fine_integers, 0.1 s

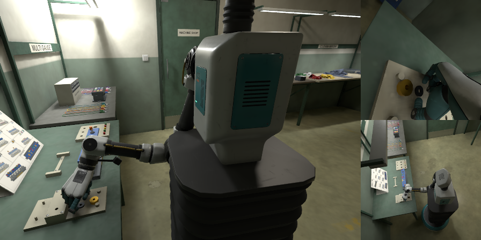R 471 -135 14, 24 -6 -97, 26 96 0, 20, tips 16 23 106, 17 72 108, 6 43 74, -10 40 66, -21 39 59. Base. Camera 198 423 555, -16 -91 -38, -98 18 0
47129,-13489,1399,3838,28679,-479,1995,1647,2254,10624,1663,7183,10776,625,4314,7394,-970,3986,6569,-2149,3906,5928,0,0,0

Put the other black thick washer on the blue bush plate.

47159,-13440,1199,3838,28680,-475,2018,1644,2275,10624,1659,7176,10779,625,4333,7365,-981,3980,6513,-2129,3907,5934,-1,6,0
